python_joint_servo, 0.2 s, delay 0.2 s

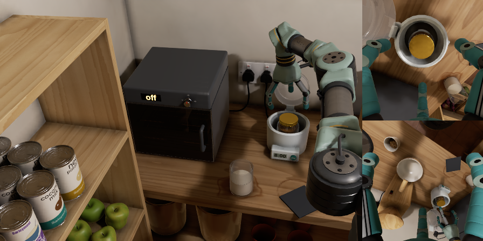R joints 136 11 -109 103 -73 90 141, 384 6 1272, 0 0 -100, 0 100 0, 142, tips 0 -82 147, 71 41 147, -71 41 147. L joints 94 -5 104 44 -62 -105 54, 658 334 1063, 4 -13 -99, -51 -85 9, 112, tips 0 64 147, 55 -32 146, -55 -32 147. Torso joints 477. Camera -538 293 1866, 76 28 -59, 28 -96 -9
right.servo_j([2.377, 0.194, -1.896, 1.794, -1.276, 1.578, 2.469])
right.gripper.move(0.142)
right.move_thumb(0.000, -0.082, 0.147)
right.move_index(0.071, 0.041, 0.147)
right.move_middle(-0.071, 0.041, 0.147)
left.servo_j([1.647, -0.079, 1.808, 0.761, -1.083, -1.834, 0.942])
left.gripper.move(0.112)
left.move_thumb(0.000, 0.064, 0.147)
left.move_index(0.055, -0.032, 0.146)
left.move_middle(-0.055, -0.032, 0.147)
torso.move(0.477)

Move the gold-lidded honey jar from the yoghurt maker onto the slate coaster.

left.servo_j([1.599, -0.072, 1.800, 0.734, -1.067, -1.788, 0.930])
left.move_middle(-0.055, -0.032, 0.146)
